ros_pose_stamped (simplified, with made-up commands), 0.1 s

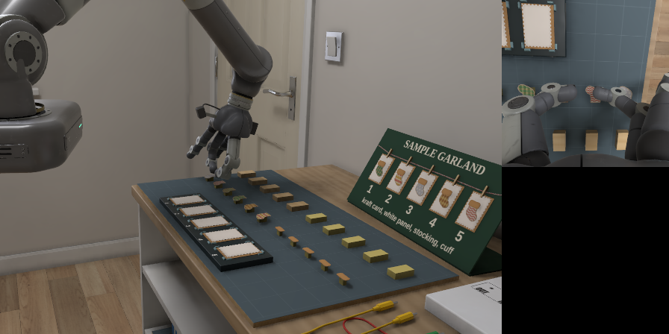R 450 312 53, -32 -5 -95, -26 97 3, 23, tips 0 -25 158, 30 122 159, 0 21 160, -30 125 157. Base. Camera 334 -977 427, 15 95 -26, 99 -15 2
pose: {position: {x: 0.4498, y: 0.3122, z: 0.0535}, orientation: {x: 0.130, y: -0.978, z: 0.004, w: 0.164}}
gripper: {position: 0.0229}
thumb: {thumb_x: 0.0000, thumb_y: -0.0247, thumb_z: 0.1577}
index: {index_x: 0.0303, index_y: 0.1220, index_z: 0.1594}
middle: {middle_x: 0.0000, middle_y: 0.0215, middle_z: 0.1602}
ring: {ring_x: -0.0303, ring_y: 0.1249, ring_z: 0.1567}
base: {forward: 0.0000, left: 0.0000, turn_left: 0.000}

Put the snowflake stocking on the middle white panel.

pose: {position: {x: 0.4490, y: 0.3629, z: 0.0514}, orientation: {x: 0.130, y: -0.975, z: 0.007, w: 0.179}}
thumb: {thumb_x: 0.0000, thumb_y: -0.0245, thumb_z: 0.1577}
index: {index_x: 0.0303, index_y: 0.1259, index_z: 0.1556}
middle: {middle_x: 0.0000, middle_y: 0.0218, middle_z: 0.1603}
ring: {ring_x: -0.0303, ring_y: 0.1248, ring_z: 0.1568}
base: {forward: 0.0001, left: 0.0000, turn_left: 0.000}
